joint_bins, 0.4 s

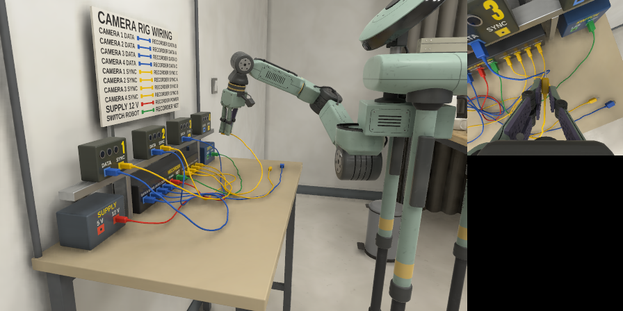R joints 78 112 -62 103 106 -102 55, 672 -173 192, 25 -11 -96, -39 -92 0, 13. Torso joints 581. Base. Camera 336 999 381, 25 -94 -23, -97 -26 0

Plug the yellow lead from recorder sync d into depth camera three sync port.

100 123 121 101 122 133 75 0 127 128 128 128
